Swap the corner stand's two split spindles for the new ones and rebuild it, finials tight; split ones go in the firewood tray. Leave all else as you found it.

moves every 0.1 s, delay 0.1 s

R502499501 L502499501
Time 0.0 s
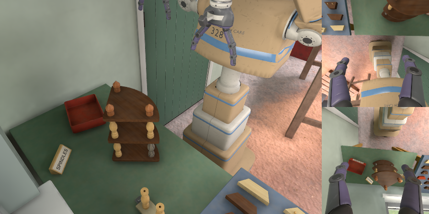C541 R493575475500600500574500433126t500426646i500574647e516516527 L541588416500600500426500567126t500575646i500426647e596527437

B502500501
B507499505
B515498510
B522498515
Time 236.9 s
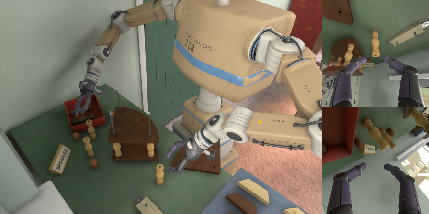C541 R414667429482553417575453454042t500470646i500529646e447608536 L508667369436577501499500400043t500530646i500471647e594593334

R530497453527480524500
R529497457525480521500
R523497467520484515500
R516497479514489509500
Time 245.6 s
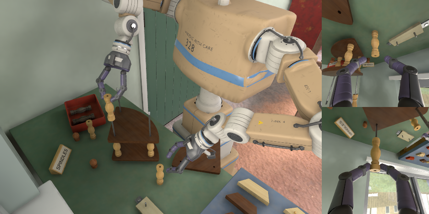C541 R457624398473576441591501459018t500482646i500517646e454562488 L508667368436577501498500400043t500530646i500471647e594593334

R501535502e495521497
R501532502e496519498
R501528502e497518498
R501520502
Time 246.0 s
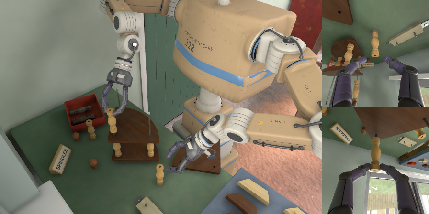C541 R457636398473576441591501459018t500482646i500517646e452570487 L508668368436577501498500400043t500530646i500471647e594593334

R501511502
R501504502
hold
hold
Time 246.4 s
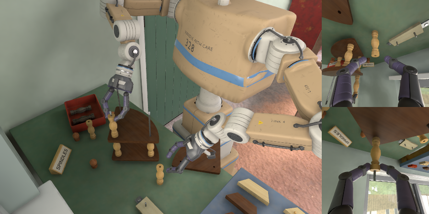C541 R457640398473576441591501459018t500482646i500517646e452573486 L508667368436577501498500400043t500530646i500471647e594593334

hold
Rt500510496i500486495
Rt500499500i500499500
Rt500498500i500502500
Rt500496500i500504500
Rt500491500i500510500
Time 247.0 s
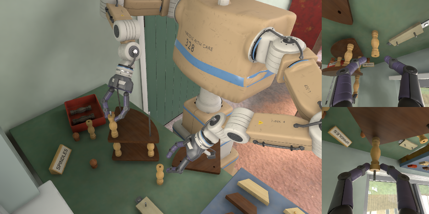C541 R457640398473576441591501459025t500478646i500520646e452573486 L508667368436577501498500400043t500530646i500471647e594593334

Rt500491500i500510500
Rt500495500i500507500
hold
hold
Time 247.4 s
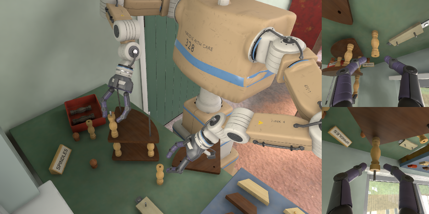C541 R457640398473576441591501459040t500471646i500528647e452573486 L508667368436577501498500400043t500530646i500471647e594593334

hold
L495505502t500498499i500504499
L490511502499499500500t500491498i500513497
L488513501t500497500i500506499
L488512502t500490498i500514496
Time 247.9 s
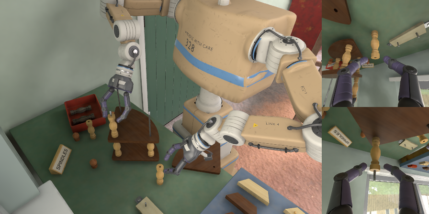C541 R457640398473576441591501459040t500471646i500528647e452573486 L504672368436577500499500400029t500524645i500479645e590595335

L489511502t500503501i500495501
L491509502i500494502
L495505501
hold
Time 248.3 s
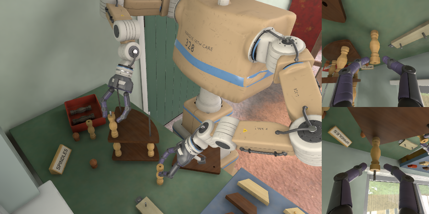C541 R457640398473576441591501459040t500471646i500528647e452573486 L500676368436577500499500400035t500526646i500475646e586598335

hold
Li500499500
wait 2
L500498502
hold
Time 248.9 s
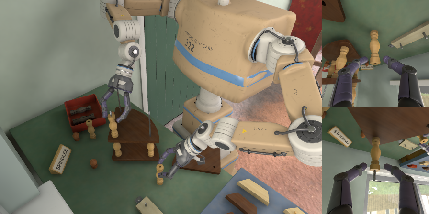C541 R457640398473576441591501459040t500471646i500528647e452573486 L500676368436577500499500400037t500527646i500474647e586598335

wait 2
Lt500496500i500505500
hold
Lt500496500i500505500
Lt500496500i500505500
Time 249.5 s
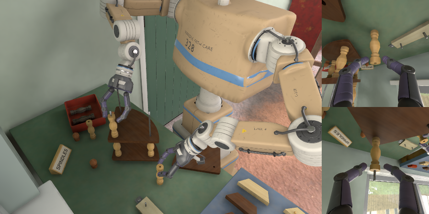C541 R457640398473576441591501459040t500471646i500528647e452573486 L500676369436577500499500400029t500523646i500478647e586598335

Lt500496500i500505500
Lt500496500i500505500
Lt500496500i500505500
Lt500497499i500506498
Lt500490496i500517493
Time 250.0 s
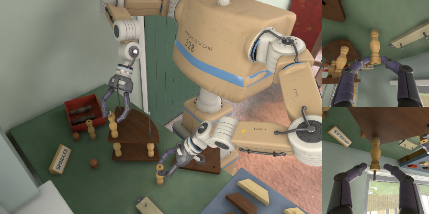C541 R457640398473576441591501459040t500471646i500528647e452573486 L500676369436577500499500400022t500520646i500481647e586598335

Lt500483493i500527487
Lt500481492i500528486
Lt500481492
L501497502
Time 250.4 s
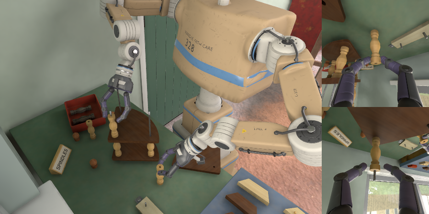C541 R457640398473576441591501459040t500471646i500528647e452573486 L500676368436577500499500400019t500519645i500483646e586598335

L501496502
L500492501
L500485501e498489498
L500485501e498489498
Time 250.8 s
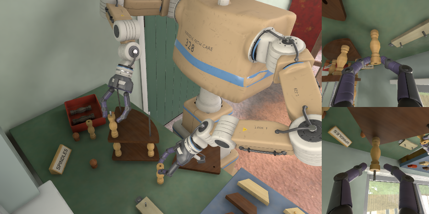C541 R457640398473576441591501459040t500471646i500528647e452573486 L500673369436577500499500400019t500519645i500483646e586596335

L500491502e499494498
Le499499499
L500498501
hold
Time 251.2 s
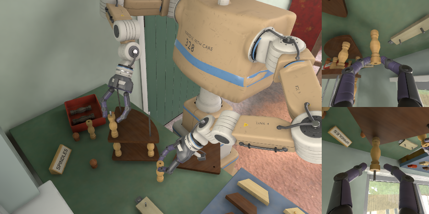C541 R457640398473576441591501459040t500471646i500528647e452573486 L500671369436577500499500400019t500519645i500483646e586595335

R502493505t500499500i500501500 L500493502500501500500
R505485512 L500482504500502500500
R505480518 L500468508500503500500
R503480522501501499500 L500456512500506500500
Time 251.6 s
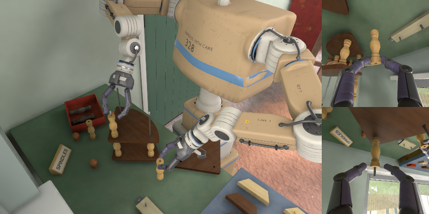C541 R458635402473576441591501459042t500470646i500529647e451569489 L500664370436577502497500400019t500519645i500483646e586591334

R495487524502502498500 L499447515499508499500e493464499
R485498524503504498500 L499444515499508499500e492459502
R474508527504506497500 L498443516500509499500
R465516533505508496500 L500443516500509499500
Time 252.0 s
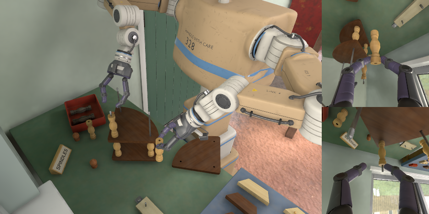C541 R452634412473579446589499454042t500470646i500529647e448568497 L500641376437577510484500401019t500518645i500483646e584575335

R460516536505509495500 L499440517499509500500
R458519538506510495500 L500441517499509500500
R457522539506511496500e493510526 L498442519500509500500
R460524538506510496500e495510521 L494448521500509500500e494471511
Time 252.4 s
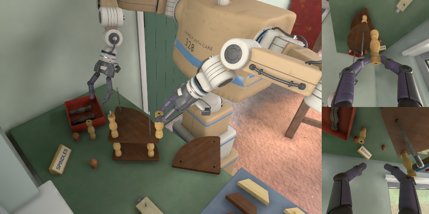C541 R434643428471585457581498442042t500470646i500529647e444572510 L499617383438577517472499404019t500518645i500483646e585561338

R462526536506510496500e496512517 L489455524500508500500e487472513
R465528534506510497500 L484463527500507500500
R471525529505508498500 L483474526500506501500
R480517521503506499500 L488485519500505501500
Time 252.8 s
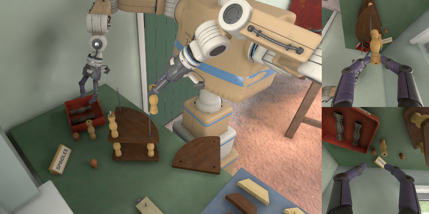C541 R418655442471590468573499431042t500470646i500529647e442578517 L493602394440577523462498408019t500518645i500483646e577551344

R490509512502504500500 L494496510
R497503505 L499504504
L501507501
hold
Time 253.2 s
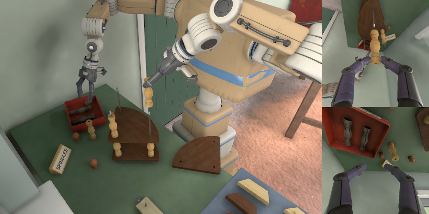C541 R415658445470591470570500429042t500470646i500529647e442579518 L491602396440576525460498408019t500518645i500483646e574551344

hold
L502499501
hold
hold
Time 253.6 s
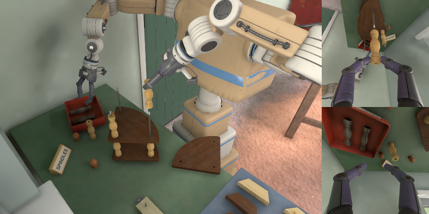C541 R415658445470591470570500429042t500470646i500529647e442579518 L491603396440576525460498408019t500518645i500483646e574551344

hold
hold
R502498500 L501499500
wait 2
R501499500
hold
L502500500
L501504501
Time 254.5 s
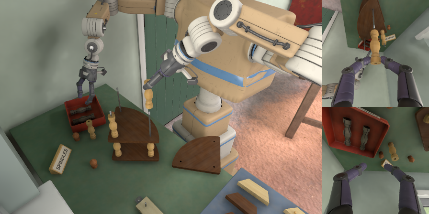C541 R416658445470591470570500429042t500470646i500529647e442579517 L491603396440576525460498408019t500518645i500483646e575552344

L500509502500501500500
L500510502
L501509501
L501507501
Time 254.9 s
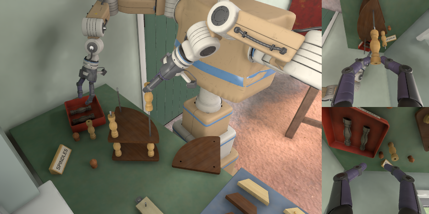C541 R416658445470591470570500429042t500470646i500529647e442579517 L491607396441576525459498409019t500518645i500483646e573554343

L501505501
L501503501
L501502500i500526488
L501501500
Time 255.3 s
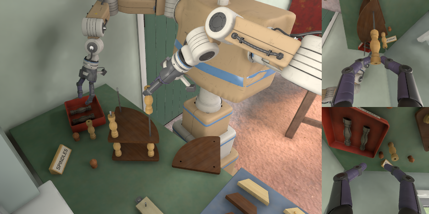C541 R416658445470591470570500429042t500470646i500529647e442579517 L491609396441576525459498409019t500518645i500483646e573555343

hold
L502499501
hold
L501500501
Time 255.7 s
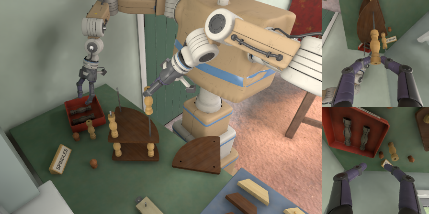C541 R416658445470591470570500429042t500470646i500529647e442579517 L491610396441576525459498409019t500518645i500483646e573555343

L501510501
L501522501
L501530500e494517495
L501534500e494519495
